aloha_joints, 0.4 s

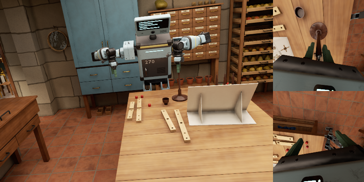R joints 12 88 26 135 99 -102 -65, 313 -394 1027, 0 0 -100, -94 -34 0, 110. L joints 135 38 -103 102 -73 87 131, 487 176 1054, 0 -1 -100, -94 35 0, 28. Torso joints 436. Base. Camera 2177 -84 1567, -93 -6 -36, -2 99 -11
[2.357, 0.668, -1.796, 1.789, -1.275, 1.518, 2.290, 0.25, 0.210, 1.528, 0.460, 2.353, 1.729, -1.786, -1.133, 1.00, 0.436, 0.000, 0.000, 0.000]

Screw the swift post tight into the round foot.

[2.356, 0.669, -1.795, 1.788, -1.276, 1.519, 2.338, 0.00, 0.210, 1.530, 0.458, 2.353, 1.729, -1.784, -1.133, 1.00, 0.436, 0.000, 0.000, 0.000]
